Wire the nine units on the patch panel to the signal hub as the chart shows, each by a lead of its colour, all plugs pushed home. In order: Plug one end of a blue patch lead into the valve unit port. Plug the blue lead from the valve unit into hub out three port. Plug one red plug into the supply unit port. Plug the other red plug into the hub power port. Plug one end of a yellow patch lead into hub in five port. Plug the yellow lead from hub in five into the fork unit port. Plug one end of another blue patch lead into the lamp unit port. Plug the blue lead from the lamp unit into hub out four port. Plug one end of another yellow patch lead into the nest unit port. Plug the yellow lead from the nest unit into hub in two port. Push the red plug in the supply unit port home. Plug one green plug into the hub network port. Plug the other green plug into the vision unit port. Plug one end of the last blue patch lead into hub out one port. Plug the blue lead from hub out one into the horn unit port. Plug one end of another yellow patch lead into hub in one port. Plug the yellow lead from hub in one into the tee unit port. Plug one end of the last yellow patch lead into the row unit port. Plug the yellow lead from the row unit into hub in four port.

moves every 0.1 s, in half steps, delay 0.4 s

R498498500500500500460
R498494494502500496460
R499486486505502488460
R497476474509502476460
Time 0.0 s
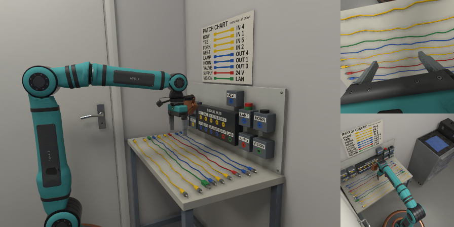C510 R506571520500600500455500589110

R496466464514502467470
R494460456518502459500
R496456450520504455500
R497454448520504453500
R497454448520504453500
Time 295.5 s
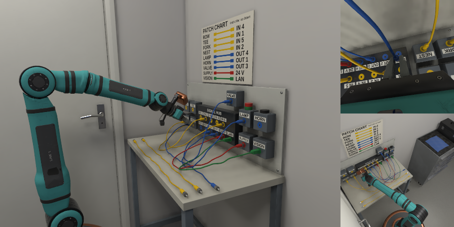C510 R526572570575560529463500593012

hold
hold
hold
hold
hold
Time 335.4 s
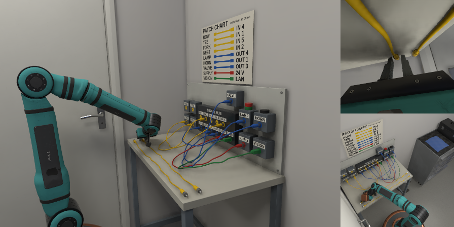C510 R455598588467558575408499460022

hold
hold
hold
hold
hold
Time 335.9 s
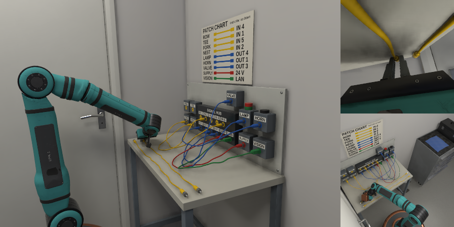C510 R455598588467558575408499460012

hold
hold
hold
hold
hold
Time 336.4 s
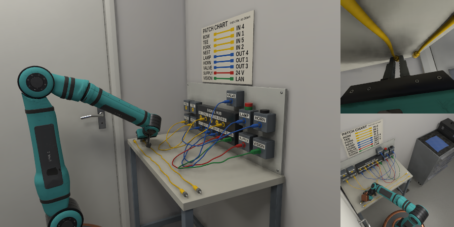C510 R455598588467558575408499460012

hold
hold
R502474496500504500500
R510448493500508500500
R525418485502516498500
R539402478502524498500
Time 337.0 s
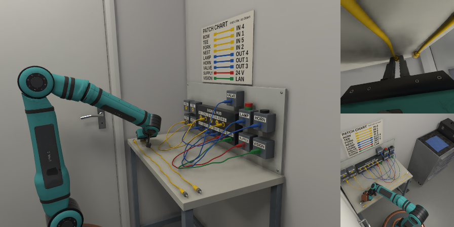C510 R455598588467558575408499460012

R562396469502534498500
R578398464500542500500
R592400458500548500500
R596402457500552498500
R598406457500554498500
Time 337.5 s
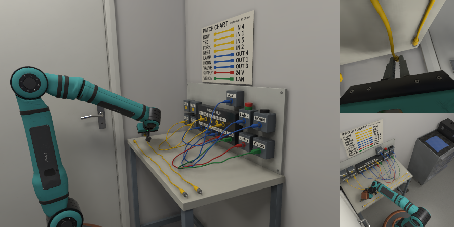C510 R461586586475558578405500470012

R596412459500554498500
R594422463500554498500
R590432466500554498500
R582442470500554498500
R575452472500554498500
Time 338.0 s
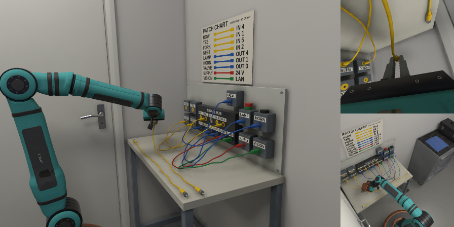C510 R478568579501558582400499501012

R569460475500554498500
R567466479500554498500
R565472481500554498500
R563476483500554498500
R561480483500554498500
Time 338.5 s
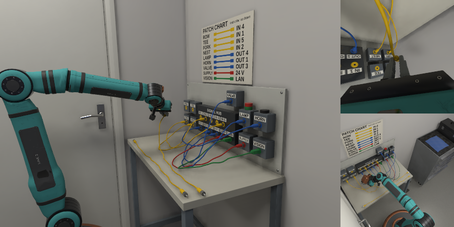C510 R494558573528558576406500535012

R557484485500554498500
R555488489500554498500
R555490491500554498500
R566498495500554498500
R578504498500552498500
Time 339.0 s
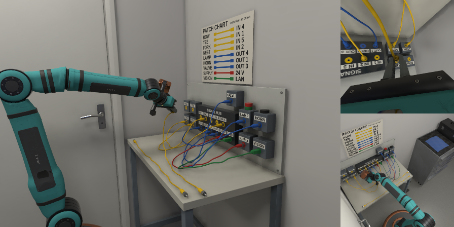C510 R506553570552558562423500564012

R576514502500546500500
R566520505500540500500
R546518506498530500500
R530516505498522500500
R518510503
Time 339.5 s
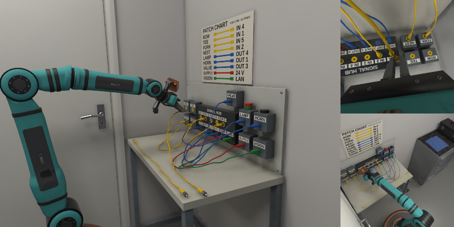C510 R519554569570559541449500586012

R510506502500508500500
hold
hold
hold
hold
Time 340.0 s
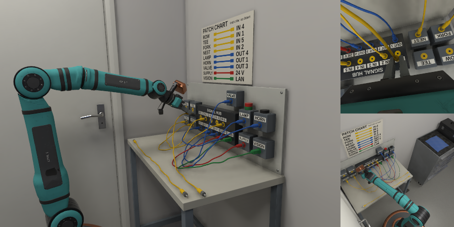C510 R525557570575559530462500593012

hold
hold
hold
hold
hold
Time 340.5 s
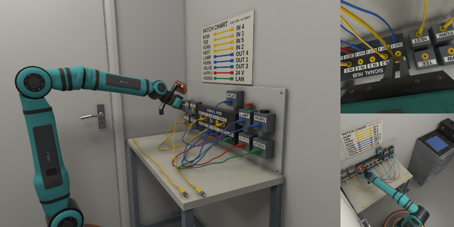C510 R526557570575559530463500593012

hold
hold
hold
hold
hold
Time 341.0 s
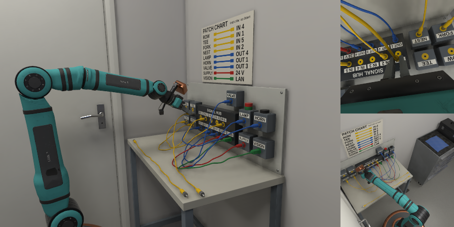C510 R526557570575559530463500593012

hold
hold
hold
hold
hold
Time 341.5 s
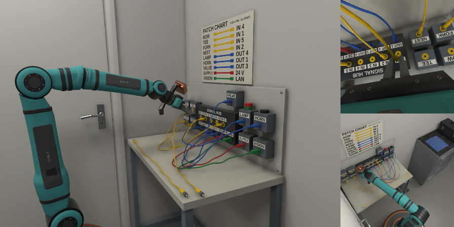C510 R526557570575559530463500593012

hold
hold
hold
hold
hold
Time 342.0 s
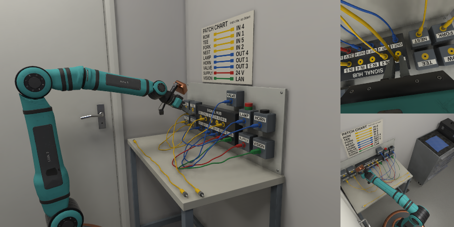C510 R526557570575559530463500593012

hold
hold
hold
hold
hold
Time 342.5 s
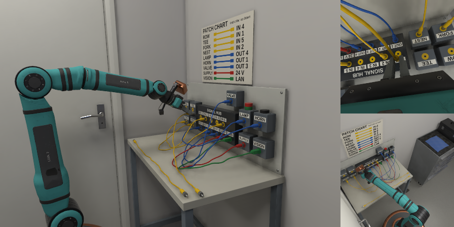C510 R526557570575559530463500593012

hold
hold
hold
hold
hold
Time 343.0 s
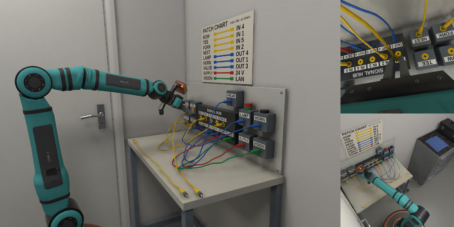C510 R526557570575559530463500593012

hold
hold
hold
hold
hold
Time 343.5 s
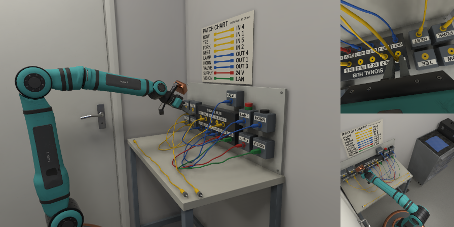C510 R526557570575559530463500593012

hold
hold
hold
hold
hold
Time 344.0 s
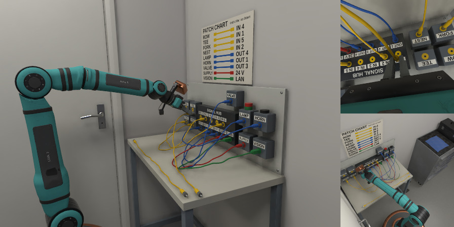C510 R526557570575559530463500593012

hold
hold
hold
hold
hold
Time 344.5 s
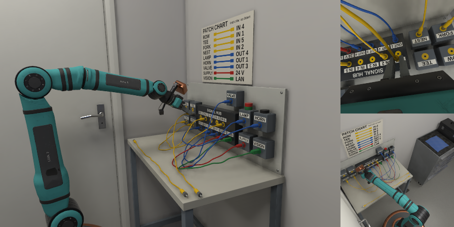C510 R526557570575559530463500593012

hold
hold
hold
hold
hold
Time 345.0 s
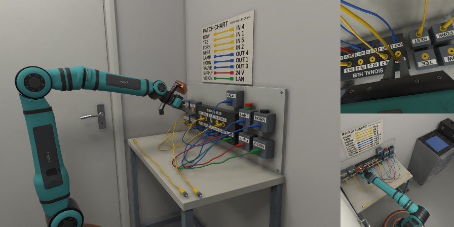C510 R526557570575559530463500593012

hold
hold
hold
hold
hold
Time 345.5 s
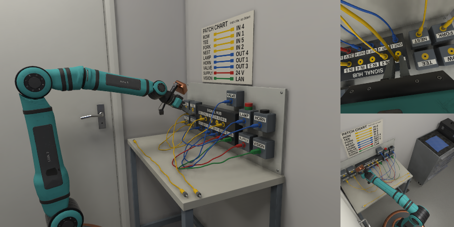C510 R526557570575559530463500593012

hold
hold
hold
hold
hold
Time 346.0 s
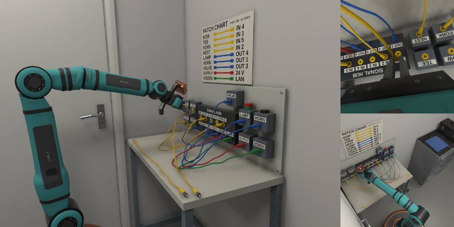C510 R526557570575559530463500593012

hold
hold
hold
hold
hold
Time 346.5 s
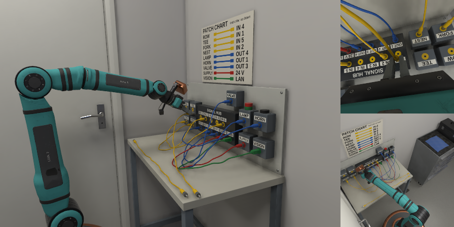C510 R526557570575559530463500593012

hold
hold
hold
hold
hold
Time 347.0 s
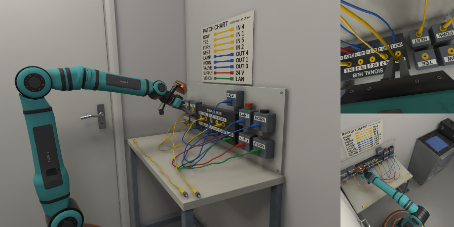C510 R526557570575559530463500593012

hold
hold
hold
hold
hold
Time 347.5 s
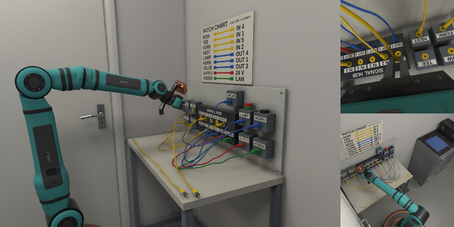C510 R526557570575559530463500593012

hold
hold
hold
R502500500
R514514505
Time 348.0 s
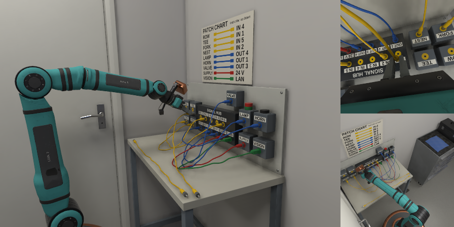C510 R526557570575559530463500593012

R528528509500500502500
R537538512
R539538514
R535528512
R531514512
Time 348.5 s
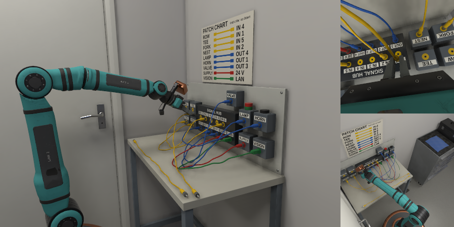C510 R527559571575559530463500593012

R528506509
R524500509
R520498507
R520498507
R520498507
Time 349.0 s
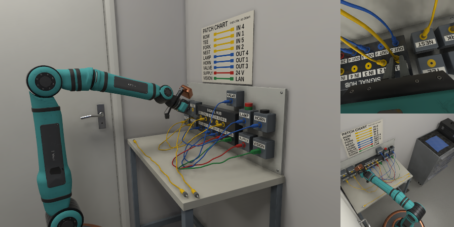C510 R534564573574560530463500593012

R522498507
hold
hold
hold
hold
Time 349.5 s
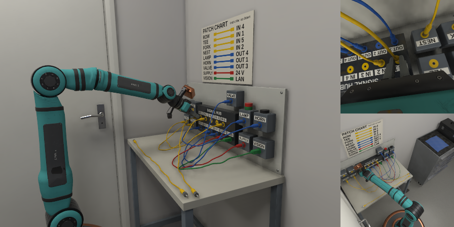C510 R537564575574561530463500593012

hold
hold
R508498502
R504498500
R500498498
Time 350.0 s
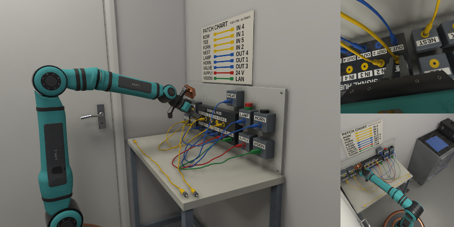C510 R537564575573561529463500593012

R496498496
hold
hold
hold
hold
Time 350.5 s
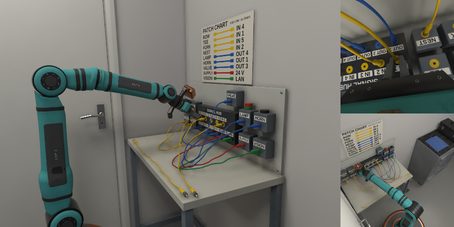C510 R537564575574560530463500593012

hold
hold
hold
hold
hold
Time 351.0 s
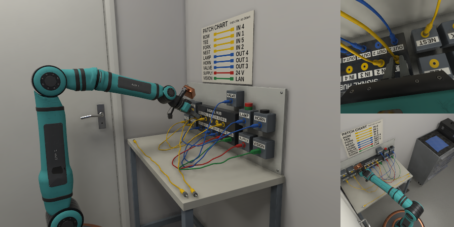C510 R537564575574560530463500593012

hold
hold
hold
hold
hold
